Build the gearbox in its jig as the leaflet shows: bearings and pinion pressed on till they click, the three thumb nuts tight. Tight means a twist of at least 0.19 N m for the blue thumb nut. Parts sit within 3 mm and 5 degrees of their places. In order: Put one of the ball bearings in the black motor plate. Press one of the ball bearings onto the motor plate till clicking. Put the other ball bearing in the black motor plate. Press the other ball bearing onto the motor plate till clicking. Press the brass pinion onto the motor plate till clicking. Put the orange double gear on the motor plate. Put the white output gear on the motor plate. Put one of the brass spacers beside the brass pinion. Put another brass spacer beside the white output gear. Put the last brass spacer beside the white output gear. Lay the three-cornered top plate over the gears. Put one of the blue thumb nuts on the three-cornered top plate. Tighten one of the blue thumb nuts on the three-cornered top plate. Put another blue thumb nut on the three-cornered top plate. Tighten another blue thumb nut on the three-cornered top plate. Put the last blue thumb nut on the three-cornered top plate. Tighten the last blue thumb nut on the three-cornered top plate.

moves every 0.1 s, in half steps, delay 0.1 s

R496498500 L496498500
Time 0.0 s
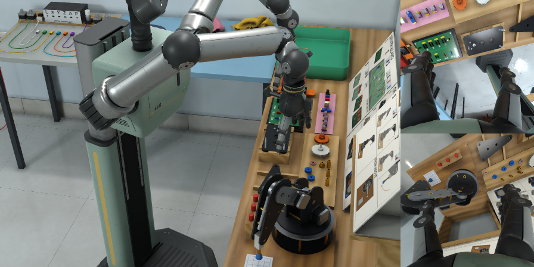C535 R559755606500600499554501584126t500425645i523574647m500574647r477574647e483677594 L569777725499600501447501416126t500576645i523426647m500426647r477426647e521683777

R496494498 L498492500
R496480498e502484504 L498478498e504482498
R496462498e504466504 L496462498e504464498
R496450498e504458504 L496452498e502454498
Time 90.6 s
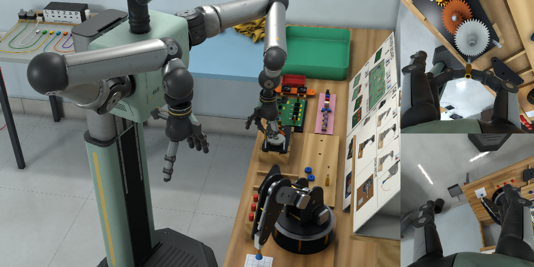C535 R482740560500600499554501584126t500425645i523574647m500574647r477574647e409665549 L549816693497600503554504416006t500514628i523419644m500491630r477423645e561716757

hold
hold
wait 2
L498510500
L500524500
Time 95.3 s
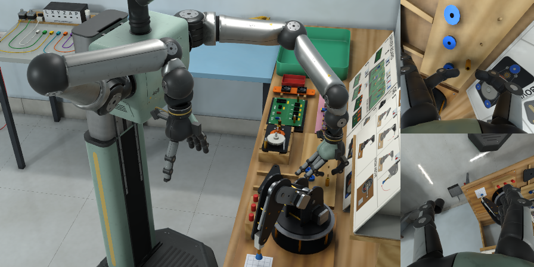C535 R482740560500600499554501584126t500425645i523574647m500574647r477574647e408666549 L599829647496600499597505524027t500523629i523399631m500479630r477397629e570724708

L500526498
L498520502500500498500
L498510502
hold
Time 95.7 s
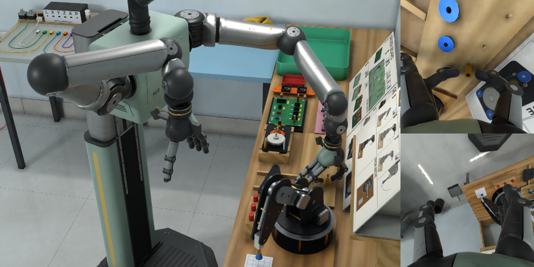C535 R482740560500600499554501584126t500425645i523574647m500574647r477574647e408666549 L599834647496600499597504525027t500523629i523399631m500479630r477397629e570728706

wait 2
Lt500497500i500498498m500503500
Lt500495500m500505500
hold
Lt500496500m500505500
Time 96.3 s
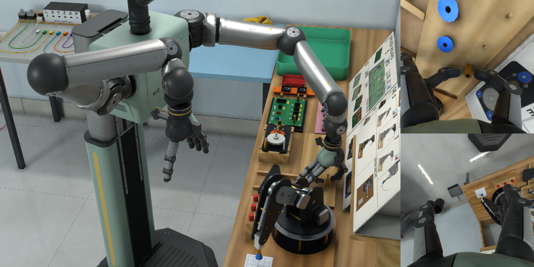C535 R482740560500600499554501584126t500425645i523574647m500574647r477574647e408666549 L599834647496600499597504525021t500520629i523400631m500482630r477397629e570728706

L498498502t500497500m500505500
Lt500497500m500505500
Lt500497500m500505500
Lt500496500m500505500
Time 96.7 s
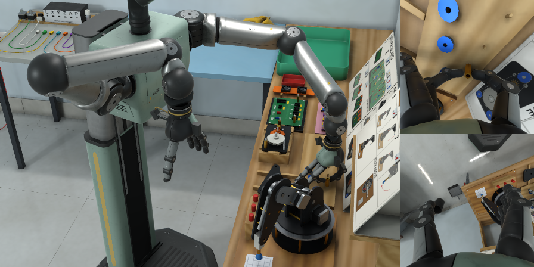C535 R482740560500600499554501584126t500425645i523574647m500574647r477574647e408666549 L599834647496600499597504525012t500517629i523400631m500487630r477397629e570728706

Lt500496500m500505500
Lt500499499i500498498m500503499
Lt500495496i500501500m500510494r500504503
Lt500490493i500503503m500516488r500506505
